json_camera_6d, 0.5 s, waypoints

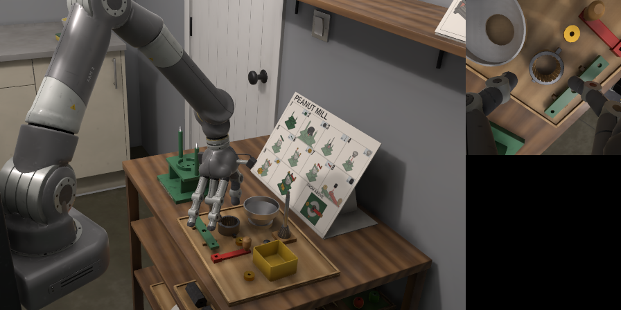R -18 139 1455, 11 92 37, -49 38 -79, 72, tips 0 -49 176, 30 124 157, 0 46 178, -30 124 157. Camera 855, 4 -89 -45
{"arm": {"position": [-0.018, 0.139, 1.455], "rotation": [0.867, 0.096, -0.489, -0.486, 0.375, -0.789], "gripper": 0.072, "thumb": [0.000, -0.049, 0.176], "index": [0.030, 0.124, 0.157], "middle": [0.000, 0.046, 0.178], "ring": [-0.030, 0.124, 0.157]}}

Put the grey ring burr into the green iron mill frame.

{"arm": {"position": [-0.014, 0.152, 1.452], "rotation": [0.857, 0.005, -0.515, -0.479, 0.377, -0.793], "gripper": 0.072, "thumb": [0.000, -0.049, 0.176], "index": [0.030, 0.125, 0.157], "middle": [0.000, 0.046, 0.178], "ring": [-0.030, 0.125, 0.157]}}
